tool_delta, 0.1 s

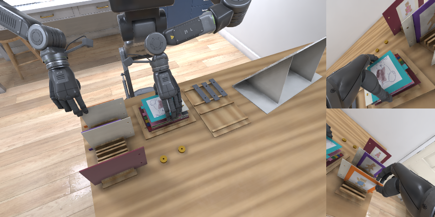R -265 440 345, 5 99 -13, 39 -14 -91, 10, tips 15 34 124, 24 60 125, 6 59 125, -10 40 66, -21 39 60. L -1 509 415, 0 100 1, -38 -1 92, 96, tips 15 16 121, 21 -113 120, 4 -114 123, -13 -111 120, -28 -106 101. Base. Camera 556, 0 79 62, 100 0 0

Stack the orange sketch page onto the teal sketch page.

R500500500500500500501t500500500i500501500r500500500l500500500 L500500505t500489503i500505502m500500500r500504501l500500500 B500500500
